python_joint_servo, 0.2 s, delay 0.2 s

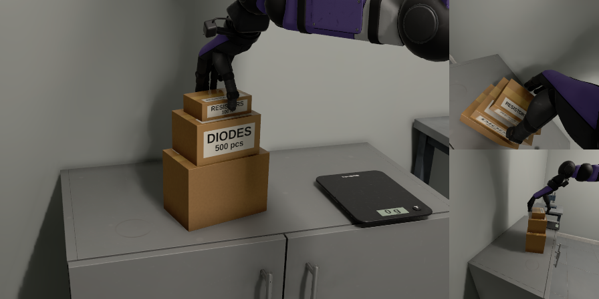R joints -25 -10 107 11 -60 -3, 383 158 243, 0 -1 -100, 96 28 0, 93, tips 14 -7 122, 21 101 120, 4 102 123, -13 102 119, -28 99 100. Torso joints 576. Camera -645 436 559, 89 -26 -37, -27 -96 2
arm.servo_j([-0.434, -0.180, 1.867, 0.185, -1.043, -0.048])
arm.gripper.move(0.093)
arm.move_thumb(0.014, -0.007, 0.122)
arm.move_index(0.021, 0.101, 0.120)
arm.move_middle(0.004, 0.102, 0.123)
arm.move_ring(-0.013, 0.102, 0.119)
arm.move_little(-0.028, 0.099, 0.100)
torso.move(0.576)

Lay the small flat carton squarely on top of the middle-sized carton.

arm.servo_j([-0.580, -0.125, 1.988, 0.511, -1.198, -0.249])
arm.move_index(0.021, 0.102, 0.119)
arm.move_middle(0.004, 0.101, 0.123)
arm.move_little(-0.029, 0.099, 0.099)
